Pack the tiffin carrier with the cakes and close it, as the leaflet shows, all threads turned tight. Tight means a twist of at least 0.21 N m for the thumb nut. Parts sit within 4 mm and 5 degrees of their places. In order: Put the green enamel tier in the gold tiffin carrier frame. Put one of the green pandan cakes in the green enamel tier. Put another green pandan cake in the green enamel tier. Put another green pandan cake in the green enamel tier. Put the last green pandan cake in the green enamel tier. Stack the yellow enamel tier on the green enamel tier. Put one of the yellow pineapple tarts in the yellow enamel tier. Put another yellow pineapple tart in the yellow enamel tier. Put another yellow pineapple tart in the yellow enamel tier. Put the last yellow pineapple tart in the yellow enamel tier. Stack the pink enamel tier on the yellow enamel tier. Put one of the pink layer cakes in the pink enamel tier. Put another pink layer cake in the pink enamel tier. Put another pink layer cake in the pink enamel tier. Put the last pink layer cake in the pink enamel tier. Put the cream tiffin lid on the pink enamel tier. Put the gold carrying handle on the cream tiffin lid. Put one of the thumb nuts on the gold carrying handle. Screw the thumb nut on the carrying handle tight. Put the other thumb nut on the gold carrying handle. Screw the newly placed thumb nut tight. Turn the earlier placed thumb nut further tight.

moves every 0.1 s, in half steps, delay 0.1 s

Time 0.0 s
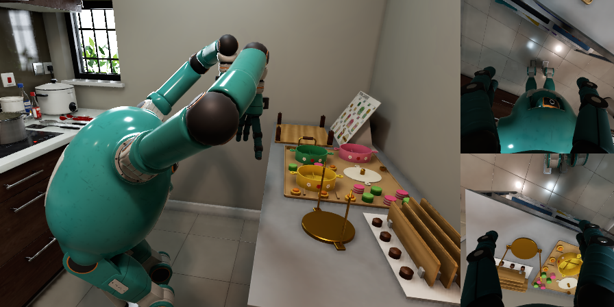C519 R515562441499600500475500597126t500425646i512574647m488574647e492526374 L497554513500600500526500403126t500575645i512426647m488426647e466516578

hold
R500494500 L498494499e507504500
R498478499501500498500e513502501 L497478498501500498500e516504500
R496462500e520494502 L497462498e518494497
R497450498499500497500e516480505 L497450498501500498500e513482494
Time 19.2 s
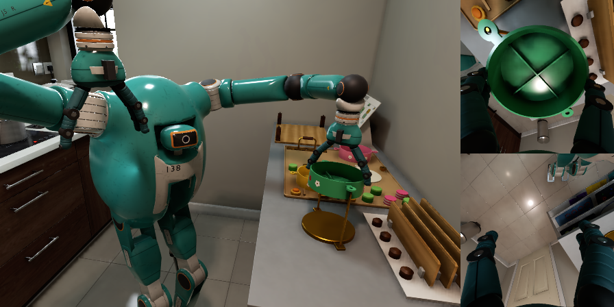C519 R442536382500600501566500575126t500425646i512574647m488574647e376510366 L578578435500600500576500435126t500582641i512421643m488420643e559529506

hold
hold
hold
L498484499503500499500
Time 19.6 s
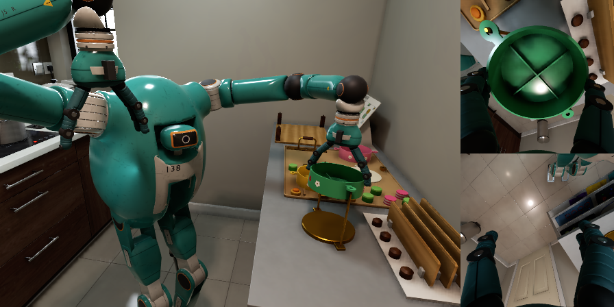C519 R442537382500600501566500575126t500425646i512574647m488574647e376510366 L578578435500600500576500435126t500582641i512421643m488420643e559529507

L497466498504500498500
L489450498505500496500
L479448499509500494500
L474470501509500494500
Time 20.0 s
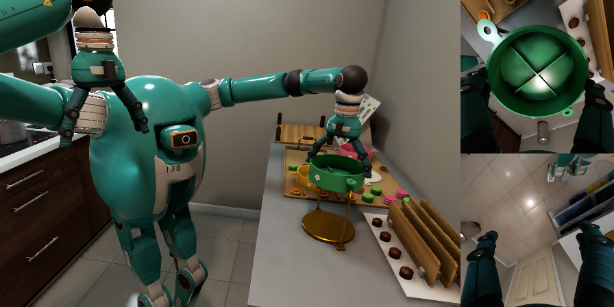C519 R442536382500600501566500575126t500425646i512574647m488574647e376510366 L576571435502600503576500435126t500582641i512420643m488420643e558526505

L477496500505500496500
L488506500
hold
hold
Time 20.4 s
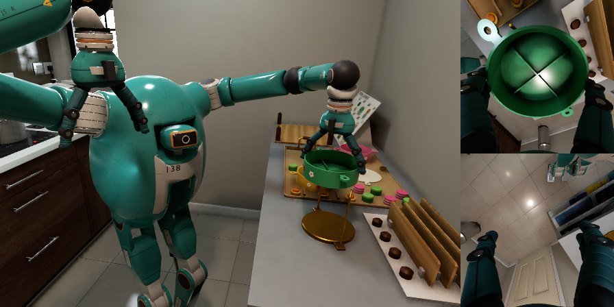C519 R442537382500600501566500575126t500425646i512574647m488574647e376510366 L573569435505600506576500435126t500582641i512420643m488420643e557524504

hold
L512508500499500502500
L523518500496500502500
L523522500495500504500
L518518501
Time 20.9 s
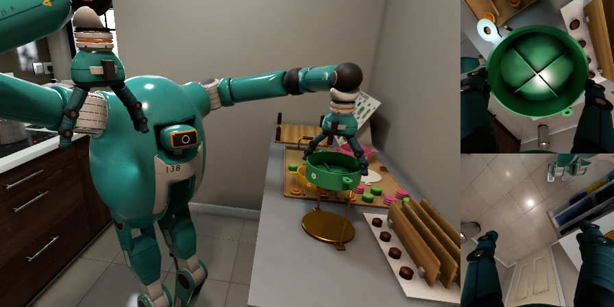C519 R442536382500600501566500575126t500425646i512574647m488574647e376510366 L575571435504600505576500435126t500582641i512420643m488420643e558525504

L509516501497502501500t500472509i500523508
L503516499497502501500
L502510501
hold
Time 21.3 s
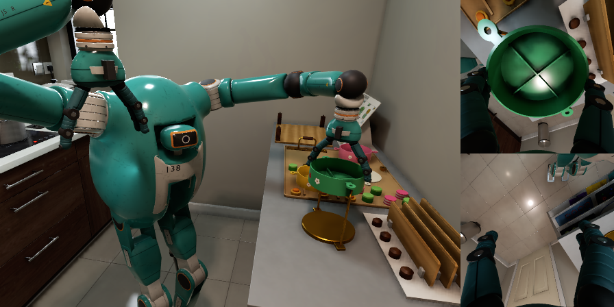C519 R442536382500600501566500575126t500425646i512574647m488574647e376510366 L577575435502600502576500435126t500582641i512420643m488420643e558527505

hold
hold
L498502499
L498508499
L499510502
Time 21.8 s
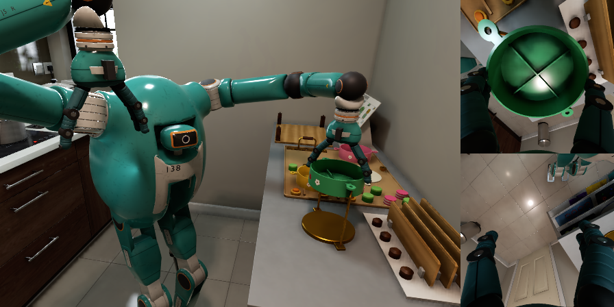C519 R442536382500600501566500575126t500425646i512574647m488574647e376510366 L578576435502600502576500435126t500582641i512420643m488420643e558528505

L499508502
L500506500
L500504500
hold
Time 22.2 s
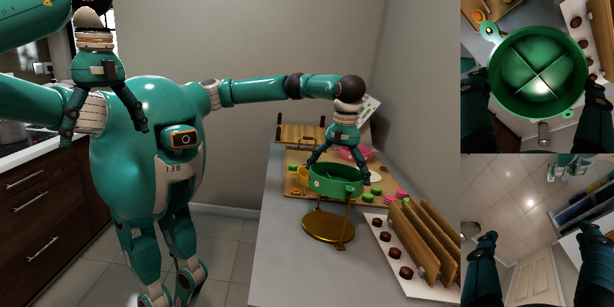C519 R442536382500600501566500575126t500425646i512574647m488574647e376510367 L578578435502600502576500435126t500582641i512420643m488420643e559529506

hold
L500486500502504501500
L500474500502510501500
L500474500500522500500
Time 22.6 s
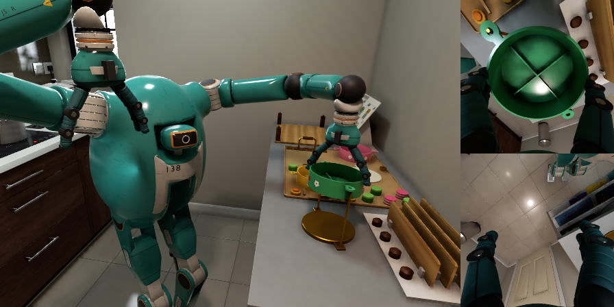C519 R442537382500600501566500575126t500425646i512574647m488574647e376510366 L578577436502600502575500434126t500582641i512420643m488420643e559528506

L498482499501532498500
L498486499501536498500
L498486499501536498500
L500486500501536498500
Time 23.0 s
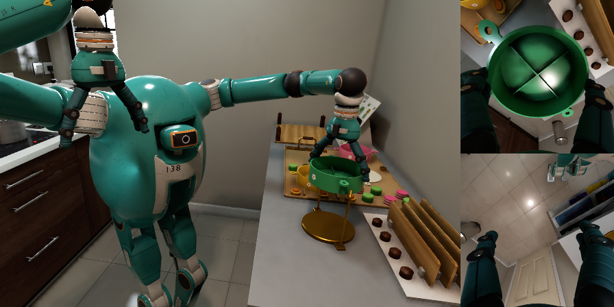C519 R442536382500600501566500575126t500425646i512574647m488574647e376510366 L577573435503600502559500419126t500582641i512420643m488420643e558527505

L500486500500536500500
L499488502500536500500
L499488502501534498500
L498486499501536498500
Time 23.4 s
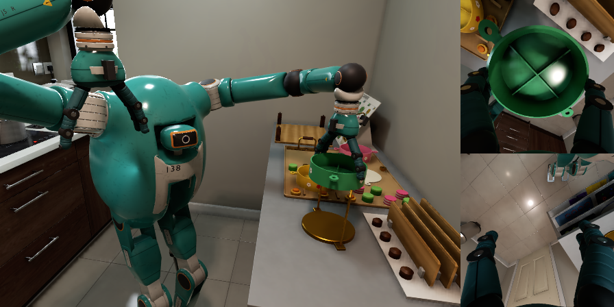C519 R442536382500600501566500575126t500425646i512574647m488574647e376510366 L577571435504600501534500406126t500582641i512420643m488420643e558526506

L498486499500536500500
L497488501498534499500
L496488500498536499500
L496488500501536498500
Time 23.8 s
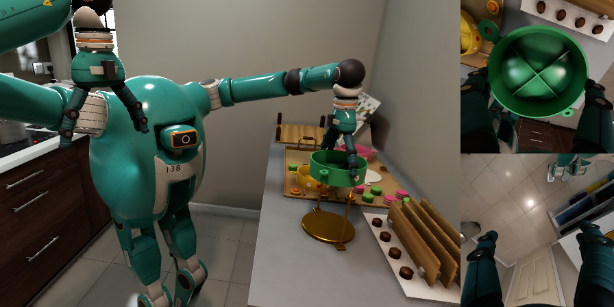C519 R442536382500600501566500575126t500425646i512574647m488574647e376510366 L577568435505600500508500400126t500582641i512420643m488420643e558525506

L494488499501534498500
L491492499498536499500
L488498500498536499500
L490502501500536500500
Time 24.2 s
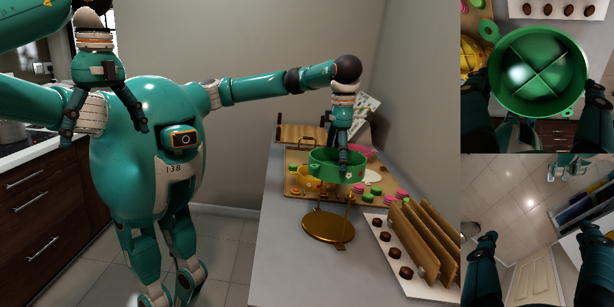C519 R442536382500600501566500575126t500425646i512574647m488574647e376510366 L576566435506600498480499402126t500582641i512420643m488420643e558524507

L491504499500534500500
L491506499500534500500
L493508500498536499500
L497510501498536499500
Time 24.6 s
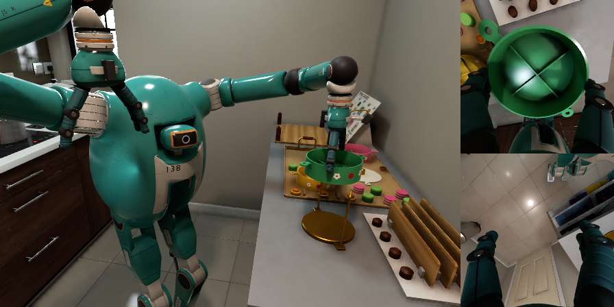C519 R442536382500600501566500575126t500425646i512574647m488574647e376510366 L574567435506600496454500411126t500582641i512420643m488420643e559525509

L497510501500532500500
L498504499500518500500
L500500500
L500498500500500500500
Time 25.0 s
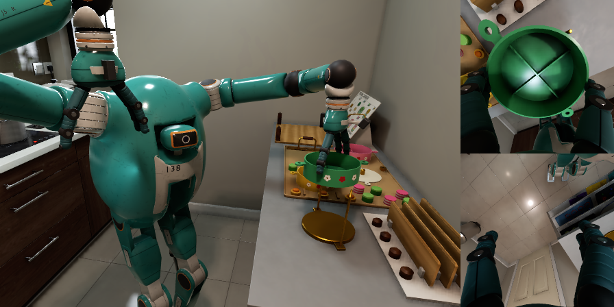C519 R442536382500600501566500575126t500425646i512574647m488574647e376510366 L573569435505600495436499423126t500582641i512420643m488420643e559527510

hold
L500498500500498500500
L500498500500484500500
L500498500500470500500
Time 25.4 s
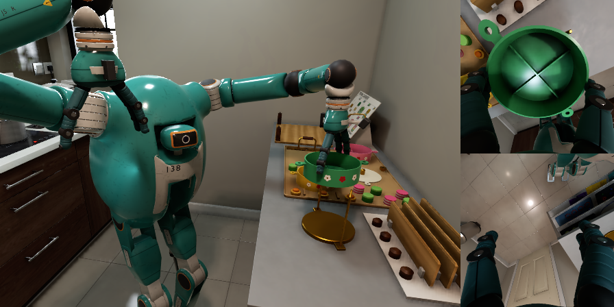C519 R442536382500600501566500575126t500425646i512574647m488574647e376510366 L573569435505600495437499422126t500582641i512420643m488420643e559527510

L500500500500464500500
L499500502502462501500
L499498502502462501500
L498496499500464500500
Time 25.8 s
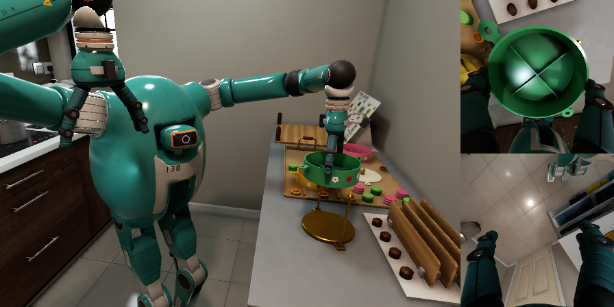C519 R442536382500600501566500575126t500425646i512574647m488574647e376510366 L573569435506600497461500408126t500582641i512420643m488420643e559526509

L498498499500464500500
L500498500502464501500
L500498500502462501500
L500498500500462500500
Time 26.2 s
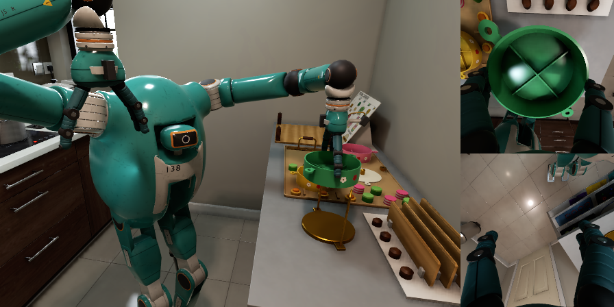C519 R442536382500600501566500575126t500425646i512574647m488574647e376510366 L573569435506600499488500401126t500582641i512420643m488420643e559526508

L500500500500464500500
L500498500499464502500
L500498500499462502500
L500498500500462500500
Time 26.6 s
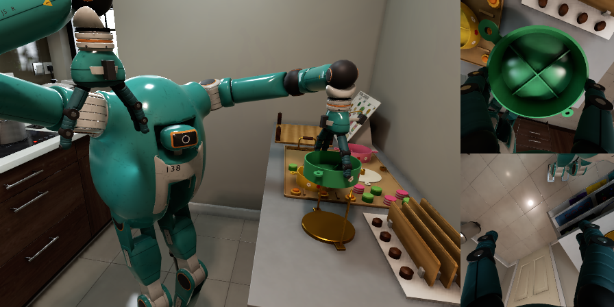C519 R442536382500600501566500575126t500425646i512574647m488574647e376510366 L573569435505600501517500402126t500582641i512420643m488420643e558526507

L499500502502464501500e498492496
L499498502501464503500
L500496500500464500500
L500498500500464500500
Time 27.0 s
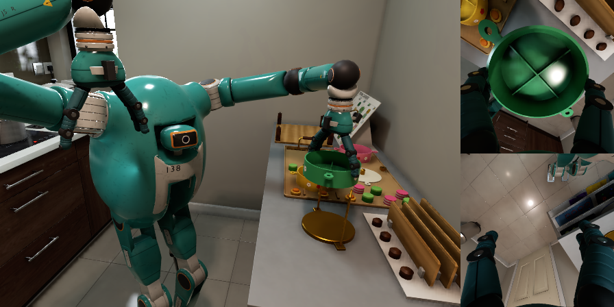C519 R442537382500600501566500575126t500425646i512574647m488574647e376510366 L573569435504600503544500410126t500582641i512420643m488420643e558525506

L500500500499464502500
L500500500499464502500
L500498500500464500500
L500498500500468500500
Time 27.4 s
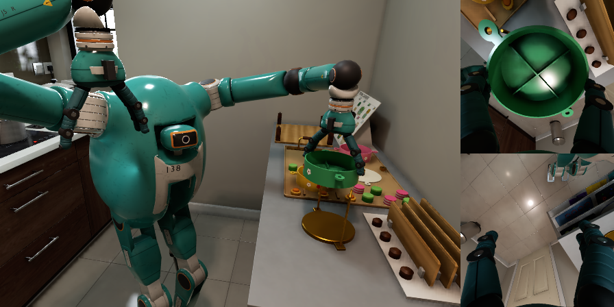C519 R442536382500600501566500575126t500425646i512574647m488574647e376510366 L573569435503600503567501426126t500582641i512420643m488420643e558524505

L500498500500480500500
hold
hold
L512508503
